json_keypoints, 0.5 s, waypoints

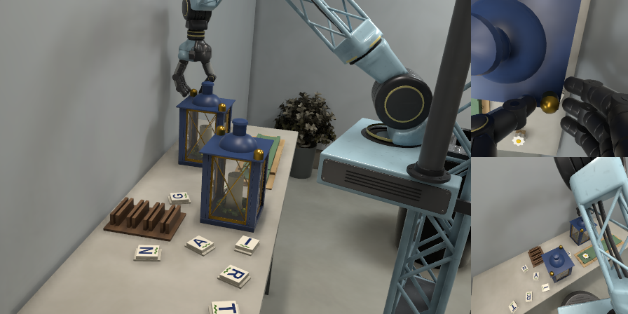R 780 -136 234, 0 0 -100, 91 41 0, 34, tips 0 -30 176, 30 27 178, 0 28 178, -30 28 178. Camera -131 1209 651, 44 -81 -38, -87 -50 7
{"arm": {"points": [780.4, -135.8, 353.8, 755.7, -146.7, 233.8, 805.1, -124.5, 233.8], "thumb": [0.0, -29.8, 176.0], "index": [30.3, 27.3, 178.0], "middle": [0.0, 27.7, 178.4], "ring": [-30.3, 27.5, 177.9]}}

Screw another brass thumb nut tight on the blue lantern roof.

{"arm": {"points": [780.4, -135.1, 353.7, 771.2, -161.0, 233.7, 789.1, -109.4, 233.6], "middle": [0.0, 27.8, 178.4], "ring": [-30.3, 26.8, 177.8]}}
